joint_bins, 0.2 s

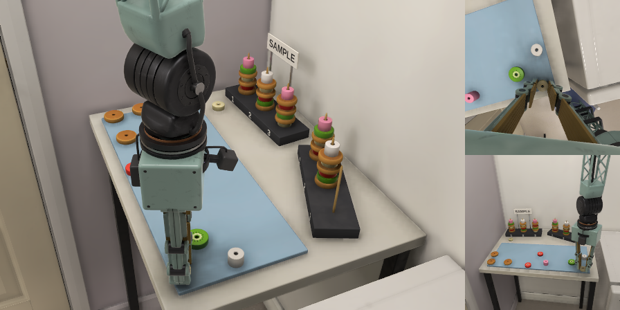R joints 68 44 131 0 5 47, 240 -531 37, 0 0 -100, -91 43 0, 31. Torso joints 222. Camera -300 -356 659, 73 -36 -58, -42 -91 2

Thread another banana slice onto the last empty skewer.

129 121 123 128 140 127 45 128
